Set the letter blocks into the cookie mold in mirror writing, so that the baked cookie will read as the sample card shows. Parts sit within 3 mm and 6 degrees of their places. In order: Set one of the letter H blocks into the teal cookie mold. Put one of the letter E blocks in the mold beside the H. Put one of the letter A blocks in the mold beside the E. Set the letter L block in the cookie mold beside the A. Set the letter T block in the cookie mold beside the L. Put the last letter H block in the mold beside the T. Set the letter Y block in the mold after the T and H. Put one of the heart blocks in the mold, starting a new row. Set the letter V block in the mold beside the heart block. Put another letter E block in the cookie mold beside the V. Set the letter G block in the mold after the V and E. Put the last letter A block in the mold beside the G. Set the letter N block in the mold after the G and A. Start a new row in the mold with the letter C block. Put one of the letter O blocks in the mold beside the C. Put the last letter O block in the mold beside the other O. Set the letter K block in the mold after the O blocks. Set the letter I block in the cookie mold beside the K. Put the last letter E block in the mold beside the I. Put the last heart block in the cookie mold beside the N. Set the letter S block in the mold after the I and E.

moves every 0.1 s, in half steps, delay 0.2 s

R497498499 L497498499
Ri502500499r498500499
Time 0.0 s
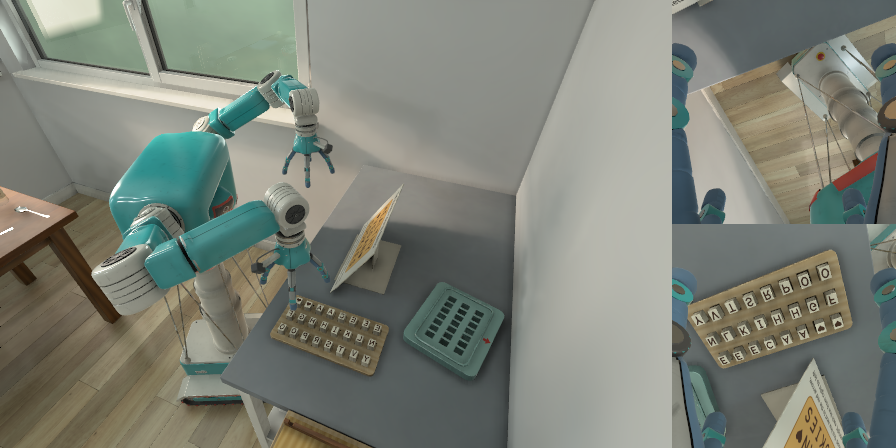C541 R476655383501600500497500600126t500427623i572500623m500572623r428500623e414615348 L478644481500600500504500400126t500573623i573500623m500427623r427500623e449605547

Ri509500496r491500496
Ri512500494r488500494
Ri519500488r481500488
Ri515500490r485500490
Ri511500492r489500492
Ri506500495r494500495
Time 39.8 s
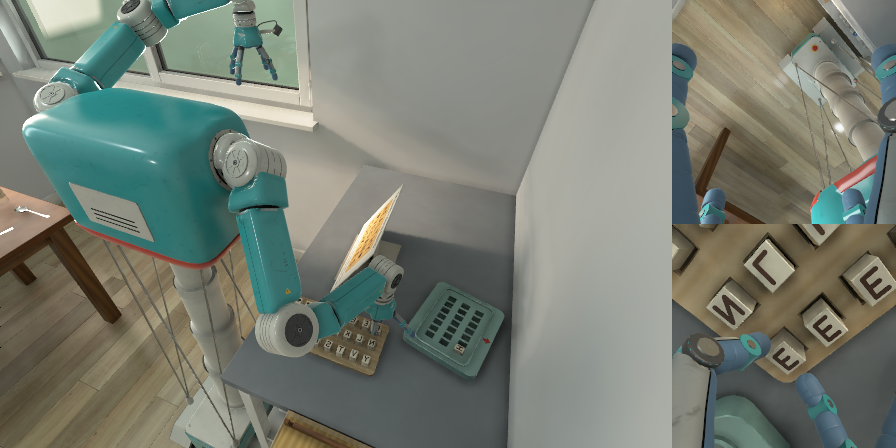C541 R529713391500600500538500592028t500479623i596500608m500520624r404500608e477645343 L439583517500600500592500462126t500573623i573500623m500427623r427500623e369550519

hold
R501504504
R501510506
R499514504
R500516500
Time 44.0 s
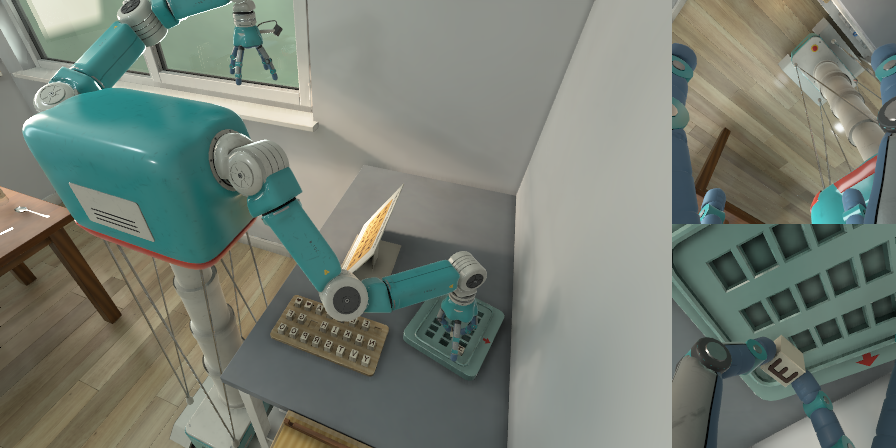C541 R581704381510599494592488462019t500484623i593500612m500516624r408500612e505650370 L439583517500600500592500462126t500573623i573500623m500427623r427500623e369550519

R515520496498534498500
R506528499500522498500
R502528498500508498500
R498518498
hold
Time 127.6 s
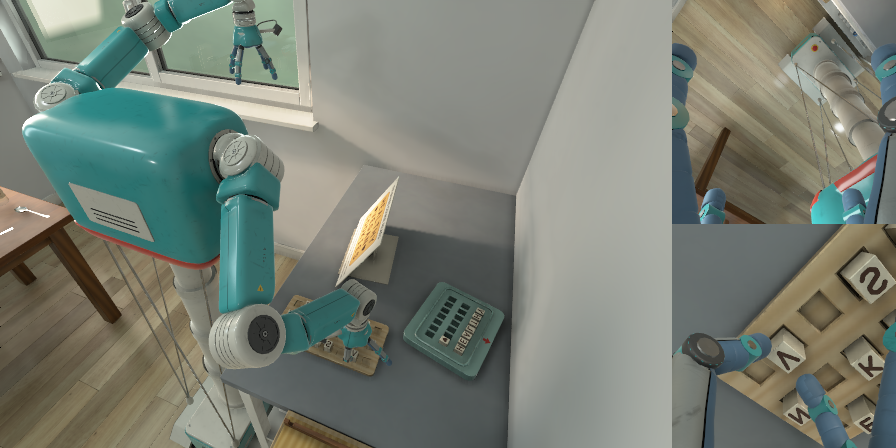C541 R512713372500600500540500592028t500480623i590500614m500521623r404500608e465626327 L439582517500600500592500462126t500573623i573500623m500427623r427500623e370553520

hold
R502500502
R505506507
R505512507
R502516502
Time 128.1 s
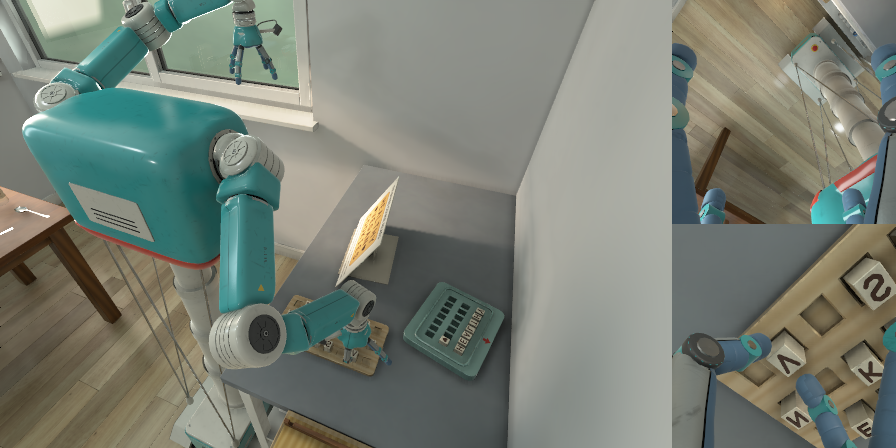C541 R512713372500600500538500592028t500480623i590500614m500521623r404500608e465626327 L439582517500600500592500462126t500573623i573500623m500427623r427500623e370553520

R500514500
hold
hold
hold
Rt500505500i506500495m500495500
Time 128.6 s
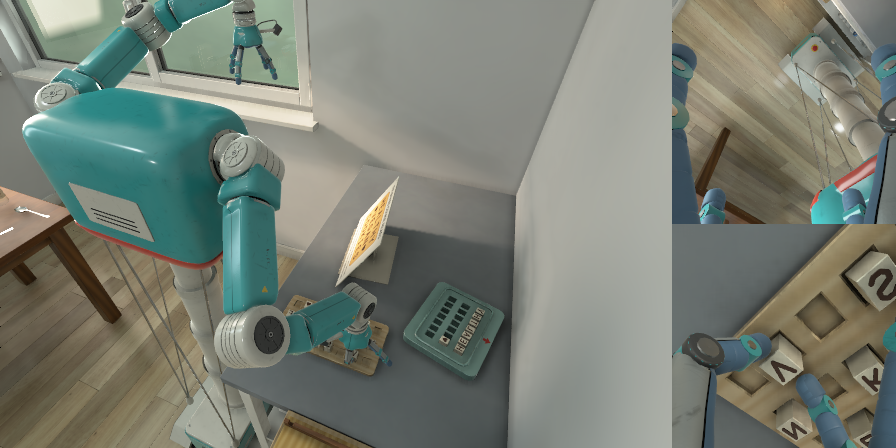C541 R512717373500600500538500592028t500480623i590500614m500521623r404500608e466629329 L439582517500600500592500462126t500573623i573500623m500427623r427500623e370553520

hold
Rm500495500
Rt500501499m500498499r501500501
Rt500501499i500500499r502500502
Rr503500502
R500490498t500502500i499500501m500498500r503500502
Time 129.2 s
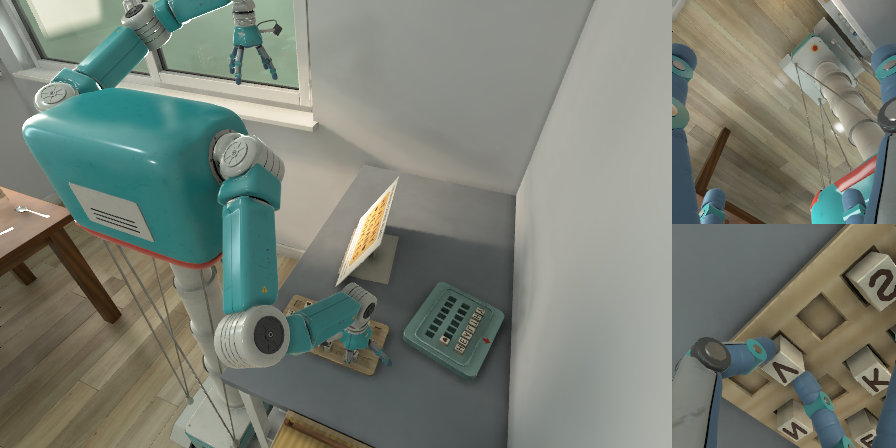C541 R512717373500600500538500592020t500483623i595500609m500517623r404500609e466628329 L439582517500600500592500462126t500573623i573500623m500427623r427500623e370553520

R500476498
R504458501500508500500m500497499
R510446503500524498500r500500501
R518450505500534498500
R529466506501538496500m500498499
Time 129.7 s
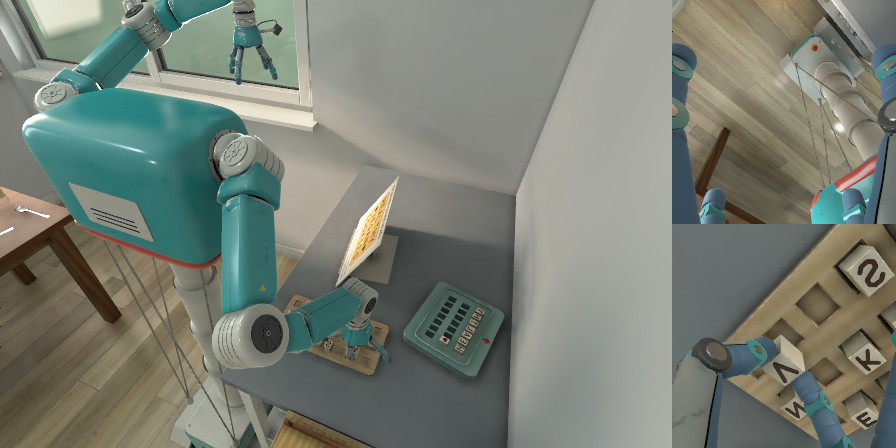C541 R513711373500600500542500591020t500484623i594500611m500517623r407500611e466626327 L439582517500600500592500462126t500573623i573500623m500427623r427500623e370553520

R541478508501538496500
R551484510501538496500r499500499
R555488512501538496500
R555494512501538496500
R555498512501538496500t500502499r501500500
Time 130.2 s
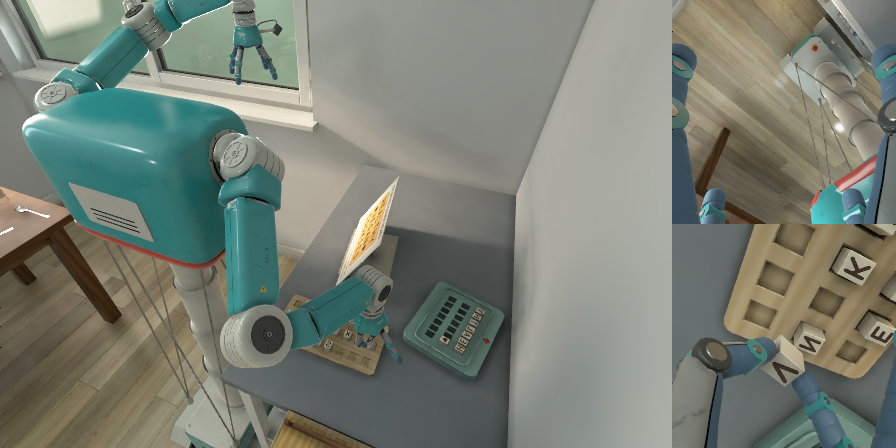C541 R523703375503600500571498570020t500484624i594500611m500517623r407500611e467629329 L439582517500600500592500462126t500573623i573500623m500427623r427500623e370553520

R555498510501538496500
R555498510501536496500
R555498510501536496500
R555500512501538496500
R557498513499538496500
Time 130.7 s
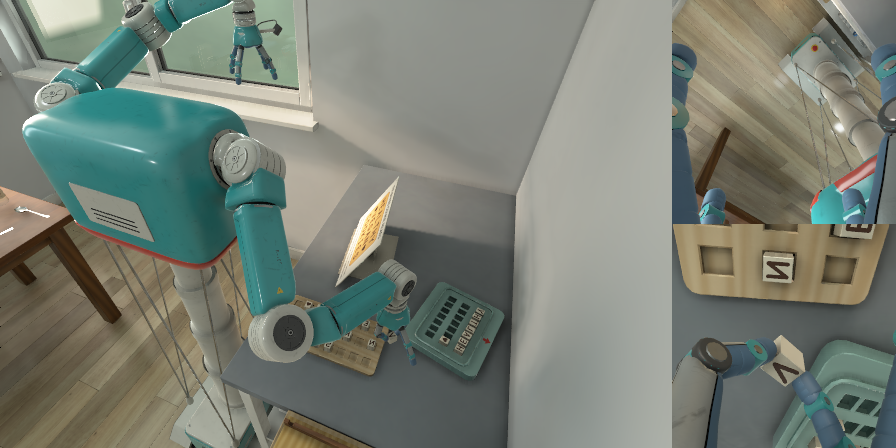C541 R538703378506600499591495542020t500484623i594500611m500517623r408500611e475637336 L439582517500600500592500462126t500573623i573500623m500427623r427500623e370553520

R555498512499538496500
R555498510501538496500
R555498510501538496500
R555498512501536496500
R557498513501536496500
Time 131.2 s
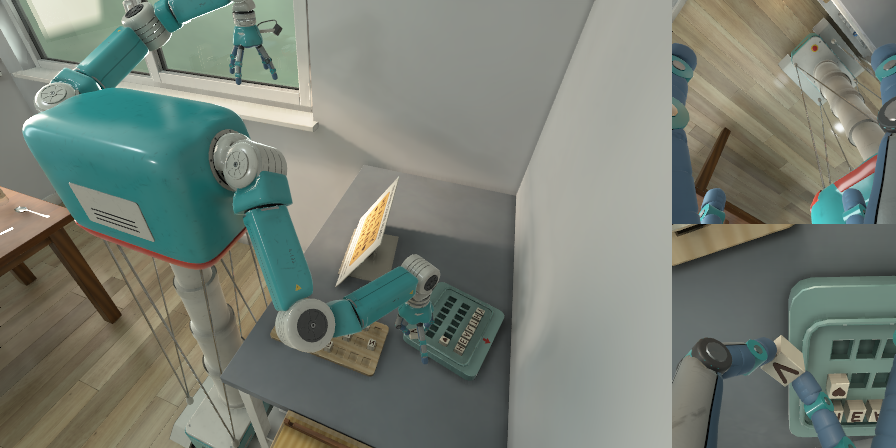C541 R554703382509600497600492503020t500484623i594500611m500517623r408500611e487645347 L439582517500600500592500462126t500573623i573500623m500427623r427500623e370553520

R555498510501538496500
R555498510499538496500
R555498510499538496500
R551498512501538496500
R545500511501538496500
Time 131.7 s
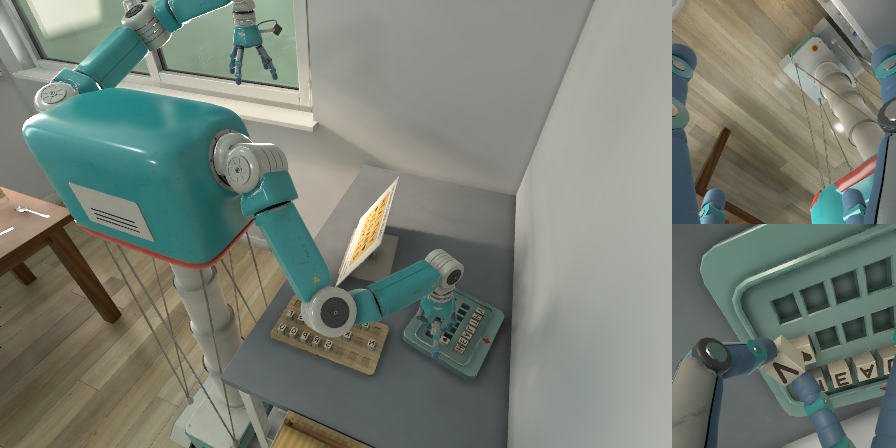C541 R568703384510599494595489472020t500484623i594500611m500517623r408500611e496647356 L439582517500600500592500462126t500573623i573500623m500427623r427500623e370553520

R535508507501536496500
R524516504501536494500
R514524502501530496500
R504530501
R498524500
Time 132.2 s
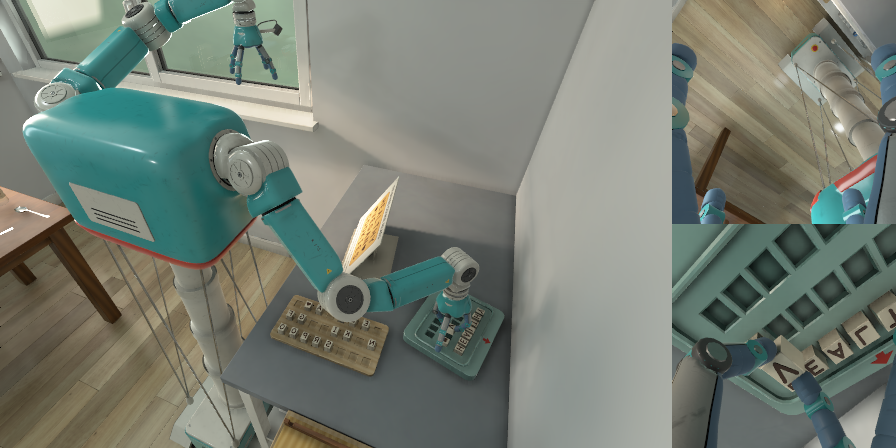C541 R578706387511599492580487442020t500484623i594500611m500517623r408500611e503649366 L439582517500600500592500462126t500573623i573500623m500427623r427500623e370553520

R498510500
hold
R500498498
hold
R498500498
R496508497498500498500
R496510497
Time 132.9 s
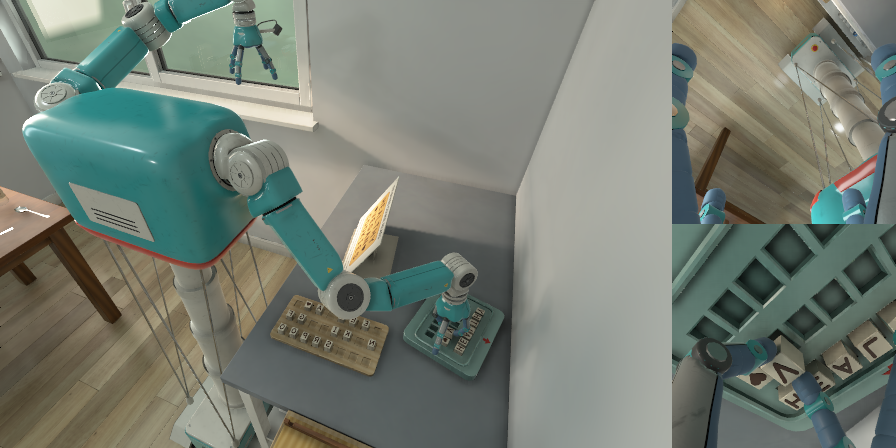C541 R578711387511599491578486439020t500484623i594500611m500517623r408500611e503650369 L439582517500600500592500462126t500573623i573500623m500427623r427500623e370553520

R496506501502500502500
R498504500508500511500
R505506495513500518500
R507506495513500518500
R504502499509500509500
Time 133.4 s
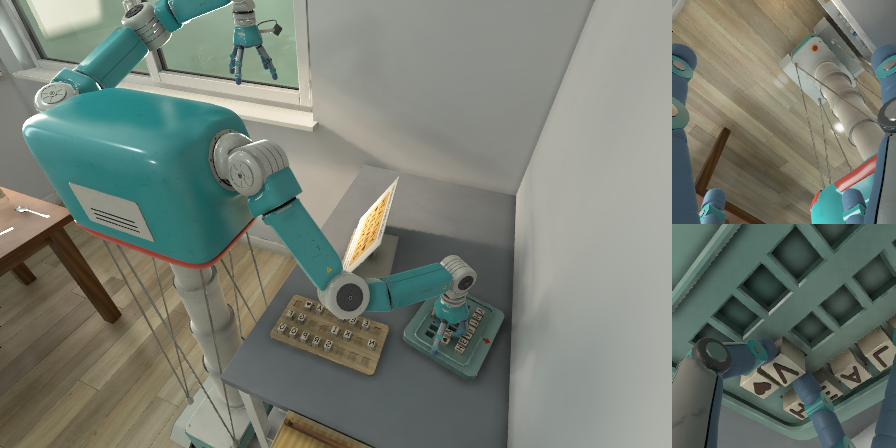C541 R577713387508599493578489439020t500484623i594500611m500517623r408500611e504651369 L439582517500600500592500462126t500573623i573500623m500427623r427500623e370553520

hold
hold
R498498498
hold
Rm500499500
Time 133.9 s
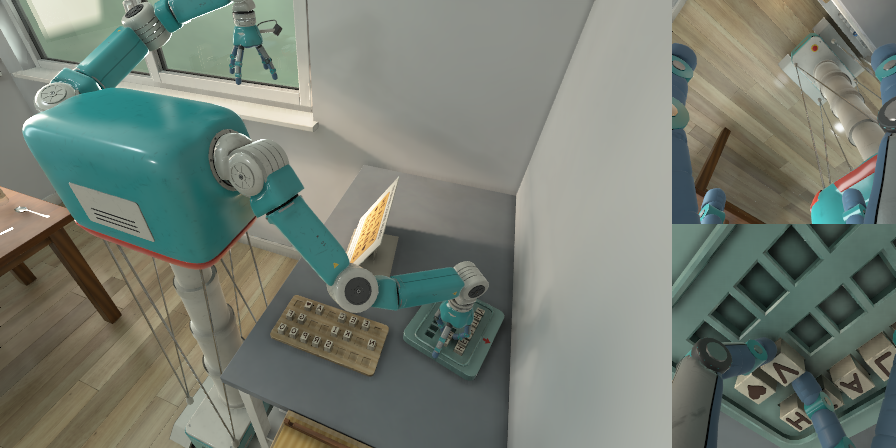C541 R578714386500600500579500438020t500484623i594500611m500517623r408500611e508649371 L439582517500600500592500462126t500573623i573500623m500427623r427500623e370553520

Rt500501500
Rt500499500m500501500
Rt500498500m500502500
Rt500496500m500504500
Rm500503500
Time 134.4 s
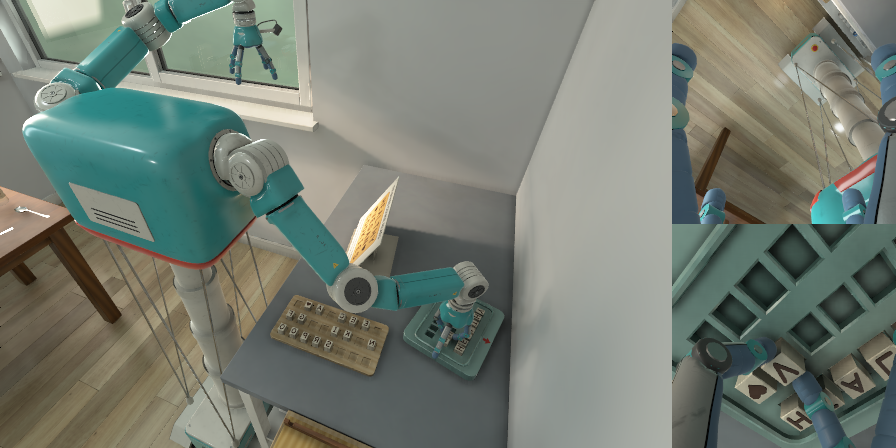C541 R578714386500600500579500438021t500484623i594500611m500518623r408500611e508649371 L439582517500600500592500462126t500573623i573500623m500427623r427500623e370553520

Rt500497500r499500499
Ri501500499m500501500
R500494500
R500480500
R500466498500498500500r499500499
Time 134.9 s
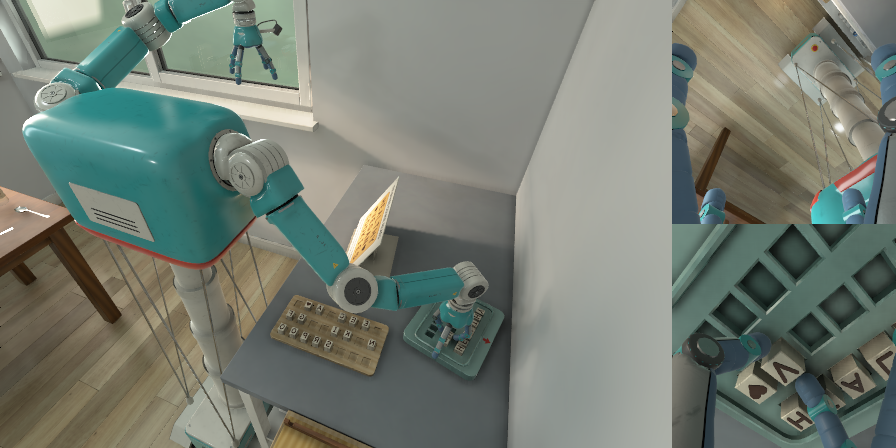C541 R578714386500600500579500438028t500479623i594500611m500520623r407500610e508649371 L439582517500600500592500462126t500573623i573500623m500427623r427500623e370553520

R494462499500486500500i502500498
R488468500500470502500i503500497r498500499
R477476503500462502500r498500499
R469482505502462500500r498500499
R459490506502462500500
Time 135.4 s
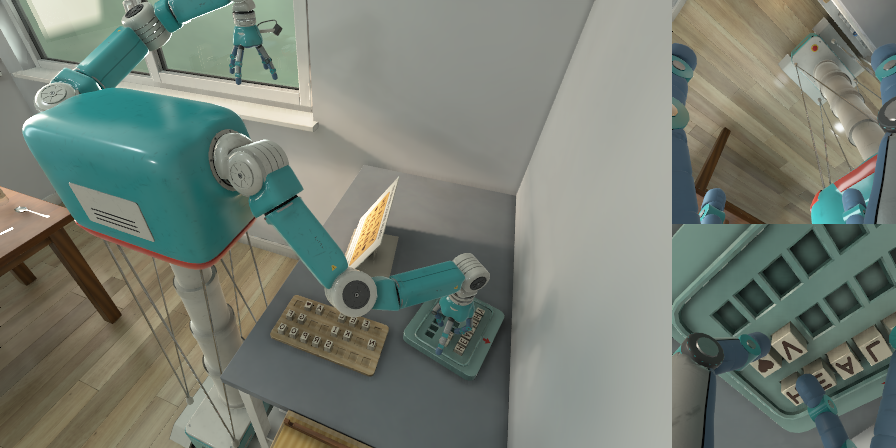C541 R576706386500600499587500451028t500479623i593500611m500521623r405500609e507647368 L439582517500600500592500462126t500573623i573500623m500427623r427500623e370553520

R453496505500462500500
R451498505500462502500
R452498507502462502500
R452498507502464500500
R452498507502464500500
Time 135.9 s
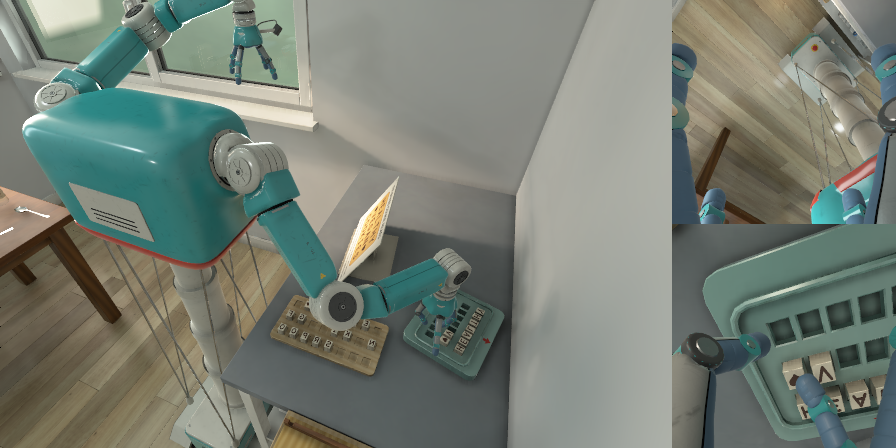C541 R565705388500600499599500484028t500479623i593500611m500521623r404500608e499648360 L439582517500600500592500462126t500573623i573500623m500427623r427500623e370553520

R450498507500462502500
R450498507500462502500
R452498507502462500500
R452498507502462500500
R450498507500462500500
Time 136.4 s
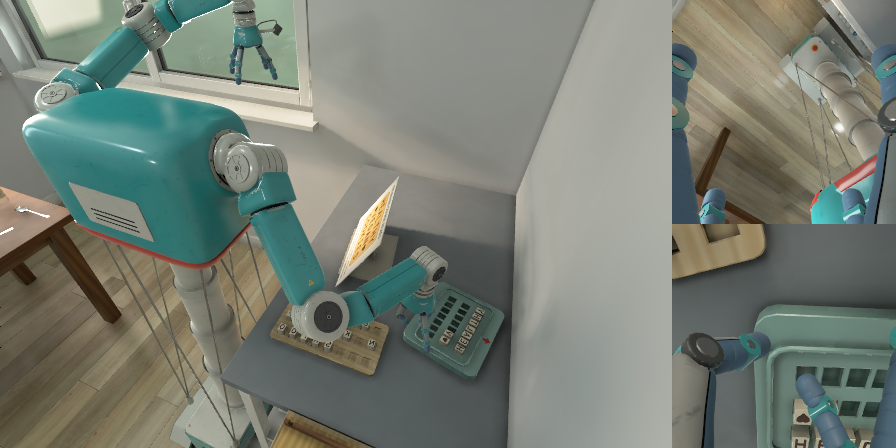C541 R552705390500600499598500519028t500479623i593500611m500521623r404500608e492647352 L439582517500600500592500462126t500573623i573500623m500427623r427500623e370553520

R450496507500462500500
R450496507502462502500
R453498505502464502500
R453498505500464500500
R452500507500462500500
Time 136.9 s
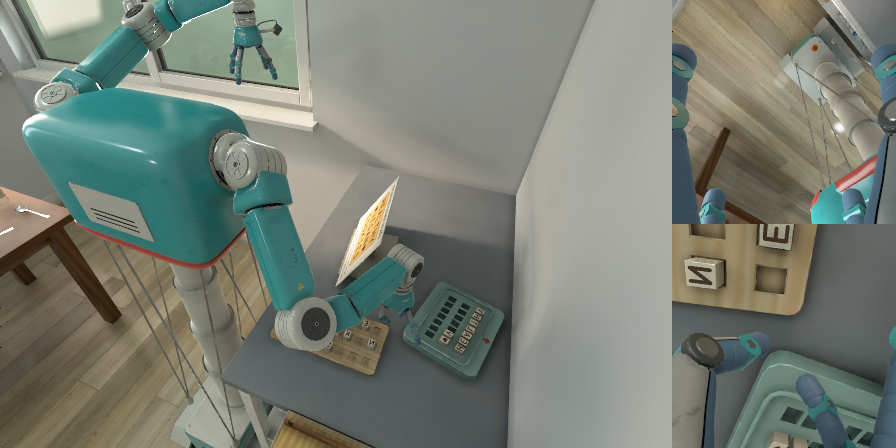C541 R539705392500600500585500552028t500479623i593500611m500521623r404500608e485644345 L439582517500600500592500462126t500573623i573500623m500427623r427500623e370553520

R452510507502462500500
R453518505502462500500
R457522504500462502500
R465522505500462502500
R475524504500464500500
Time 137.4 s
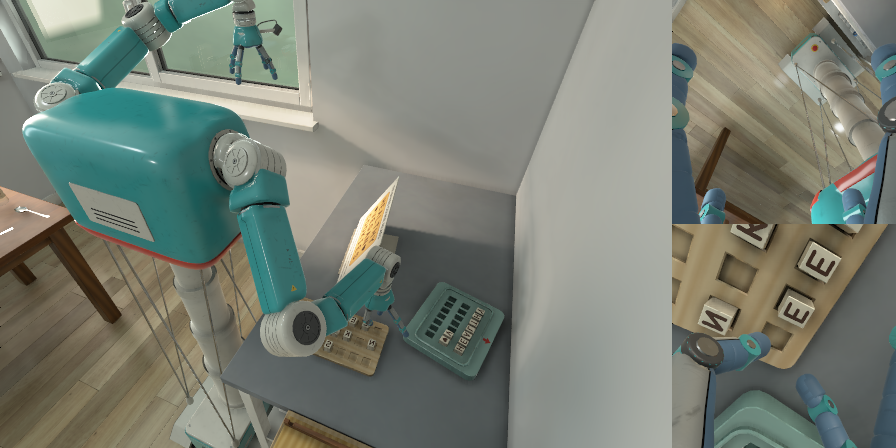C541 R527708394500600500562500578028t500479623i593500611m500521623r404500608e480640340 L439582517500600500592500462126t500573623i573500623m500427623r427500623e370553520

R484522502500466500500
R490512501500478500500e500500500
R496502499
R500498500
hold
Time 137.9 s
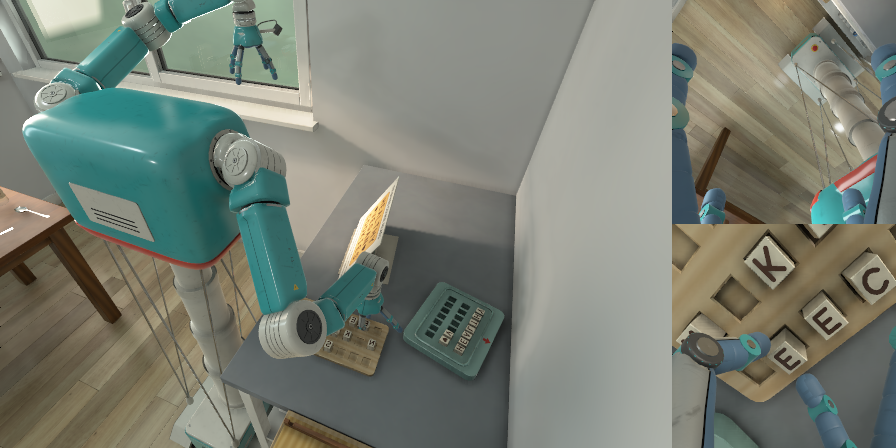C541 R521713395500600499539501592028t500479623i593500611m500521623r404500608e480639339 L439582517500600500592500462126t500573623i573500623m500427623r427500623e370553520

hold
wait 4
R499502504
R499508506
R499514504
R500518500
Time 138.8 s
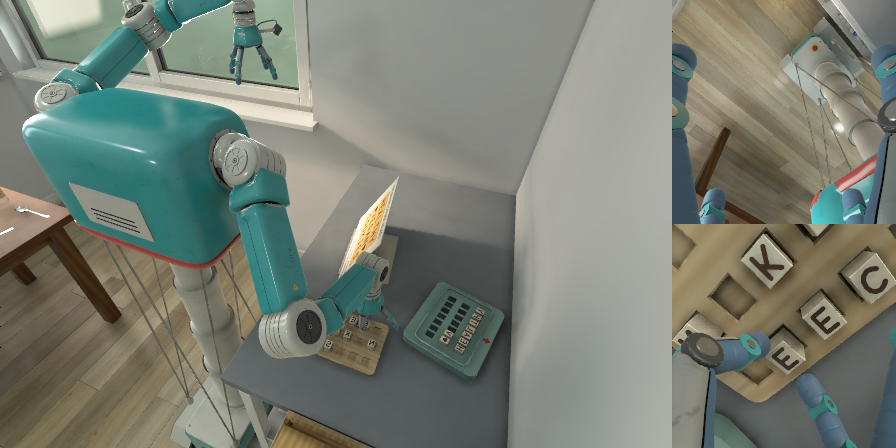C541 R522714396500600500539500592028t500479623i593500611m500521623r404500608e480639339 L439582517500600500592500462126t500573623i573500623m500427623r427500623e370553520

hold
R498502500
hold
hold
Rt500505500m500496500
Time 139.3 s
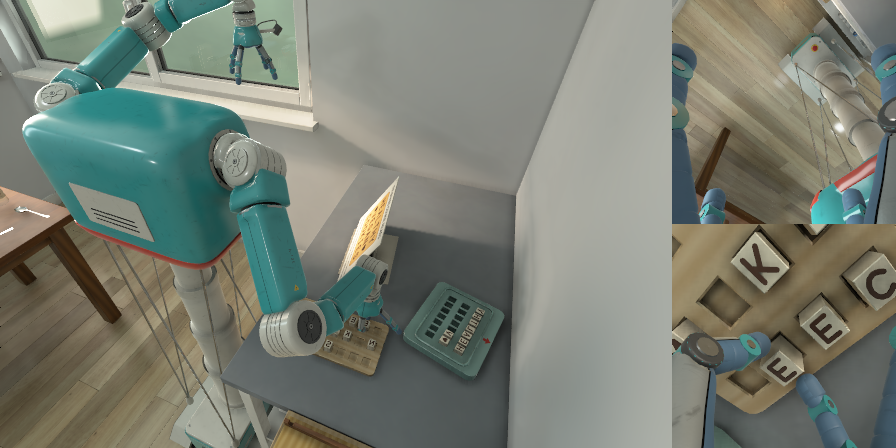C541 R522717396500600499539501592028t500479623i593500611m500521623r404500608e480641340 L439582517500600500592500462126t500573623i573500623m500427623r427500623e370553520

Rm500495500
Rt500505500m500495500
Rt500502499i502500498m500497499r501500501
R500496500r502500502
R500482500t500502499i502500499m500497499r503500502
R502466498500502500500r502500502
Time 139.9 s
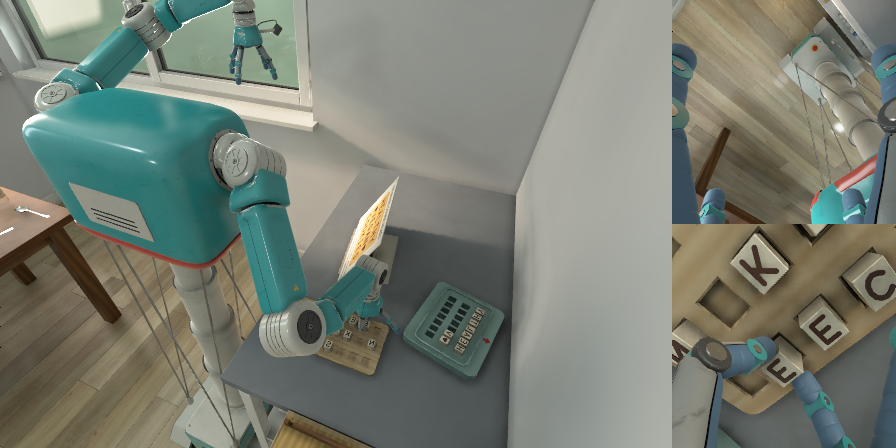C541 R521717396500600499539500592020t500484624i593500611m500517624r404500608e480641340 L439582517500600500592500462126t500573623i573500623m500427623r427500623e370553520

R506452499500516498500
R512448498500530498500i500500499r501500501
R523458497500536498500i499500501r501500500
R533472497501538496500
R543482498501538496500i499500501r501500500
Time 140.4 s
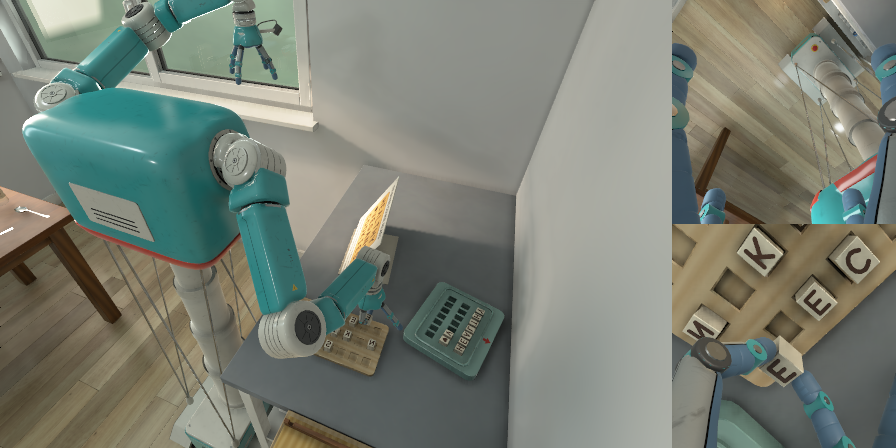C541 R523708396501600500549500587020t500484623i594500610m500517623r406500611e480639339 L439582517500600500592500462126t500573623i573500623m500427623r427500623e370553520

R547486497501538496500
R551490496501538496500
R551496496501538496500
R551498497501538496500
R549498497501536496500
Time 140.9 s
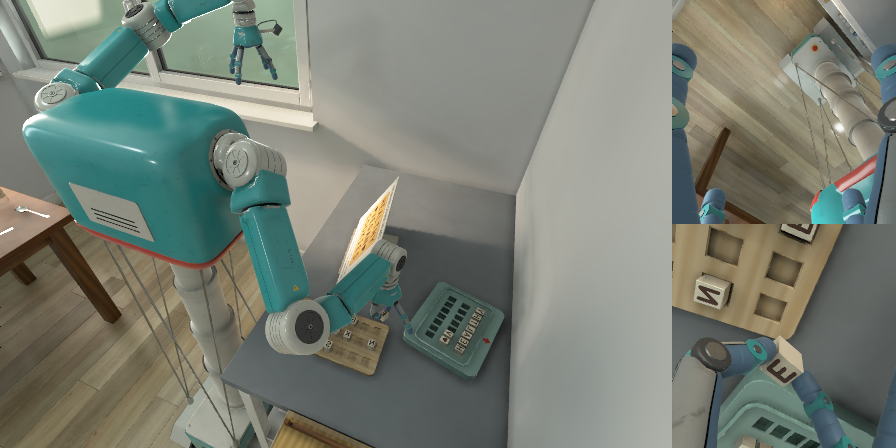C541 R534703395504600500576497565020t500484623i592500612m500517623r408500611e482642342 L439582517500600500592500462126t500573623i573500623m500427623r427500623e370553520

R551498496501536496500
R551498496499538496500
R551498496499538496500
R551498496501538494500
R551498497501538494500
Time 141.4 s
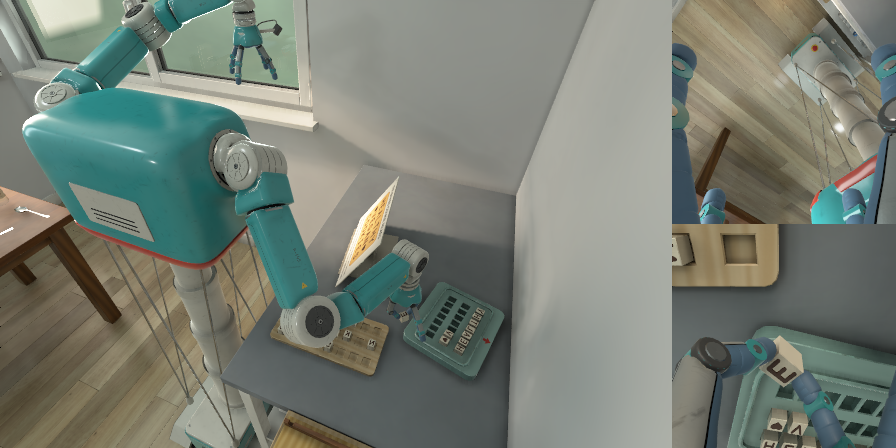C541 R549703394507600498595494531020t500484623i592500612m500517623r408500611e489647351 L439582517500600500592500462126t500573623i573500623m500427623r427500623e370553520

R551498497501538496500
R549498495501536496500
R549498495501536496500
R551498496501538496500
R551498496499538496500
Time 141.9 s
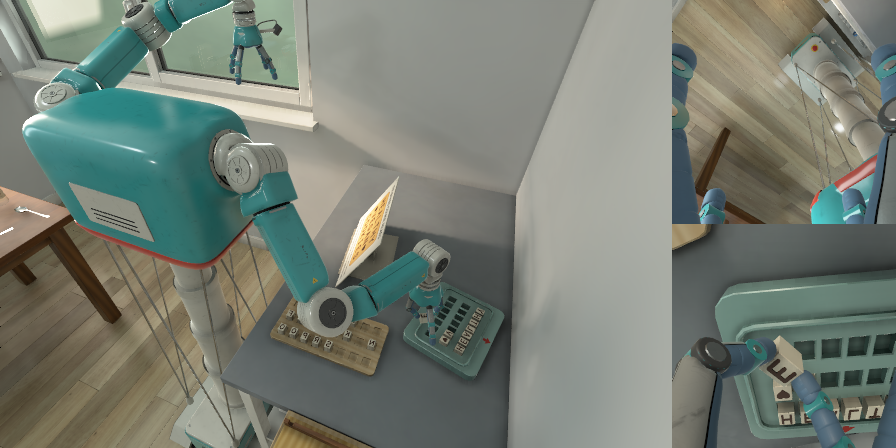C541 R562703393509600497600491500020t500484623i592500612m500517623r408500611e494649358 L439582517500600500592500462126t500573623i573500623m500427623r427500623e370553520

R549498497499538496500
R549498497501538496500
R545498497501536496500
R539502496501536496500
R527512496501538494500
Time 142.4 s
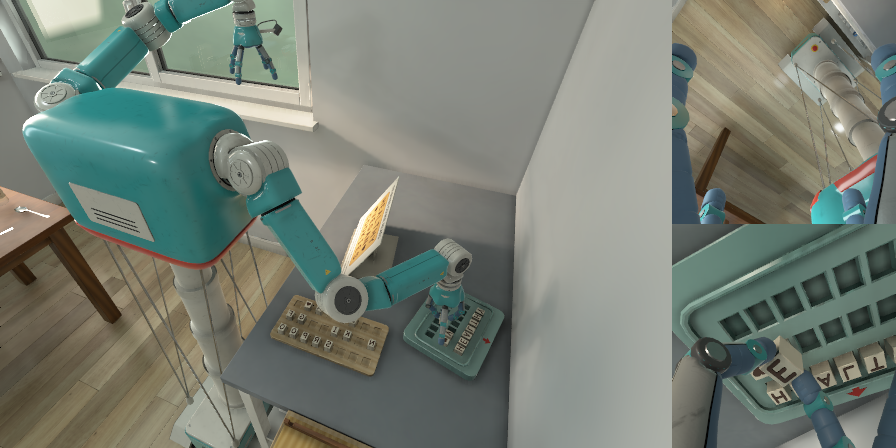C541 R575703392510599494593488465020t500484623i593500612m500517623r408500611e503650367 L439582517500600500592500462126t500573623i573500623m500427623r427500623e370553520

R516520498501536494500
R506528499498522498500
R502528498
R498518500500500500500
hold
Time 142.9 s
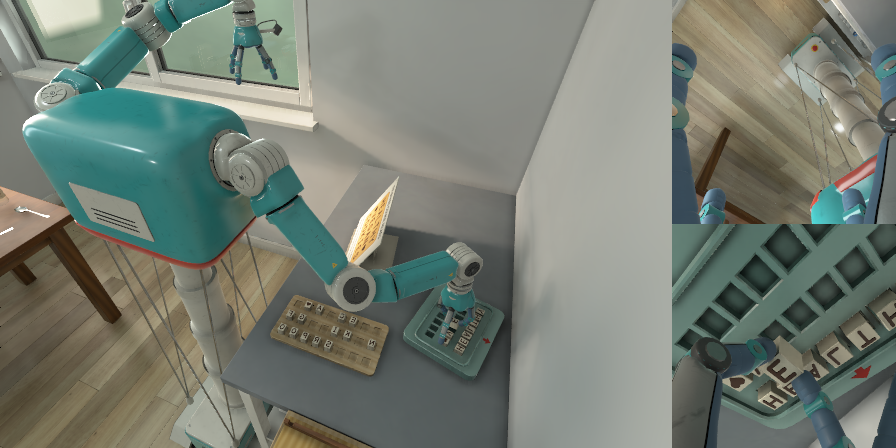C541 R582708392511599491578486439020t500484623i593500612m500517623r408500611e507651374 L439582517500600500592500462126t500573623i573500623m500427623r427500623e370553520

hold
hold
R499504496
R499510496
R496510497502500502500
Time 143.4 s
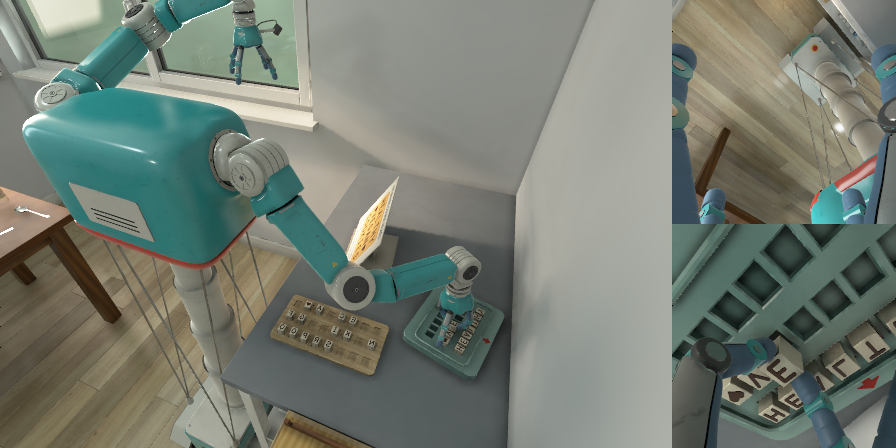C541 R582710392511599491578486439020t500484623i593500612m500517623r408500611e507651375 L439582517500600500592500462126t500573623i573500623m500427623r427500623e370553520

R498504502505500505500
R502504498510500514500
R507506495515500518500
R505504497510500514500
hold
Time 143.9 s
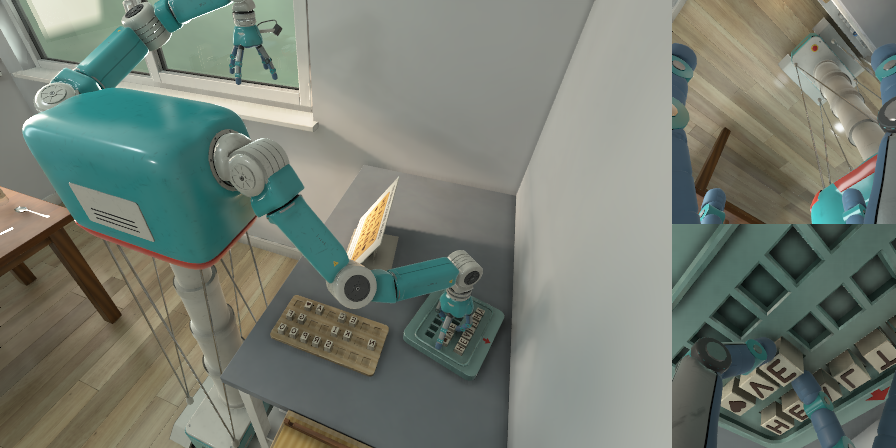C541 R582713392506600495579492439020t500484623i593500612m500517623r408500611e509650377 L439582517500600500592500462126t500573623i573500623m500427623r427500623e370553520

hold
hold
hold
R500498498
Rt500501500m500498499
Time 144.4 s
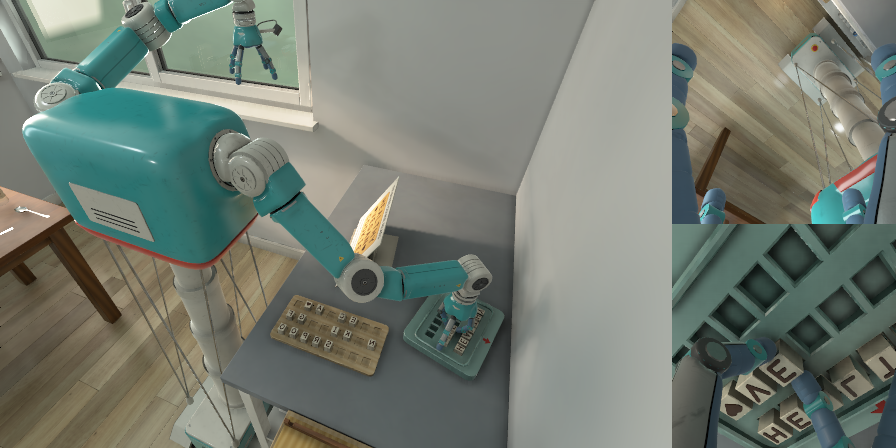C541 R582714391500600499579500438020t500484623i593500612m500517623r408500611e512648378 L439582517500600500592500462126t500573623i573500623m500427623r427500623e370553520

Rt500501500m500499500
Rt500498500m500502500
Rt500497500m500503500
Rt500496500m500504500
Ri501500499m500503500r499500499
Ri502500498r497500498
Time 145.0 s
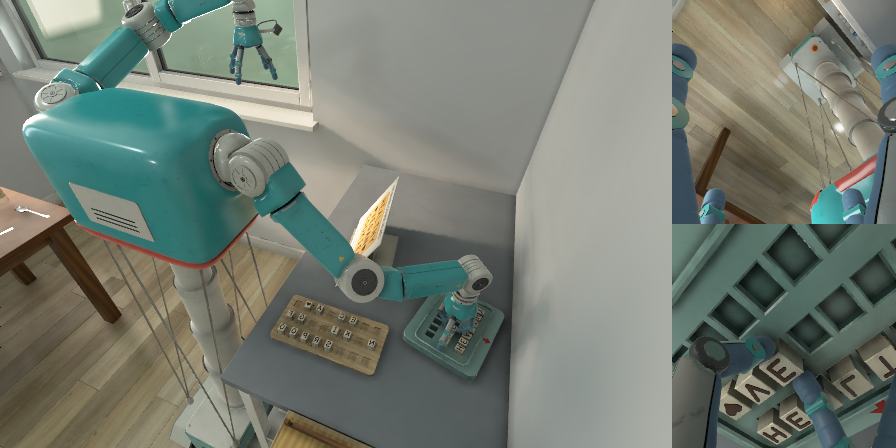C541 R582714391500600499579500438023t500482623i593500612m500518624r408500611e512648378 L439582517500600500592500462126t500573623i573500623m500427623r427500623e370553520

Ri503500498
R500488498
R500472500
R494462499502492500500r499500500
R484466500502478500500
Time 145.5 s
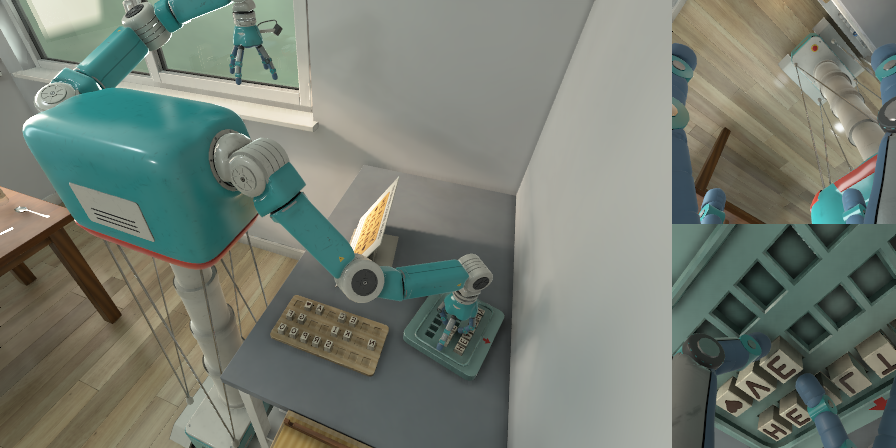C541 R582712391500600499579500438028t500479624i596500609m500521623r405500609e512648378 L439582517500600500592500462126t500573623i573500623m500427623r427500623e370553520

R467472503502466500500i500500499
R449480504500462500500i501500499
R430486506500462502500i501500499
R416492506500462502500r500500499
R410496507502462502500
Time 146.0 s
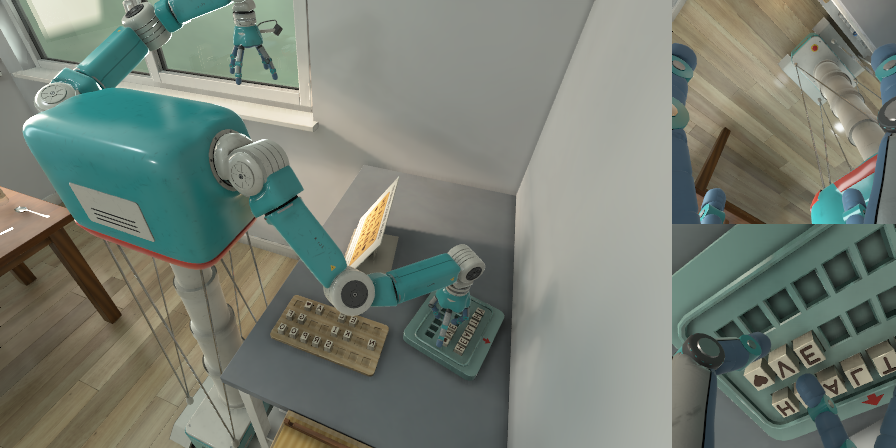C541 R574705392500600499592499460028t500479624i596500609m500521624r404500609e506649370 L439582517500600500592500462126t500573623i573500623m500427623r427500623e370553520

R408498506502462502500r499500499
R408498506502462500500r499500500
R408498506502462500500
R408498507502462502500
R410498507500462502500
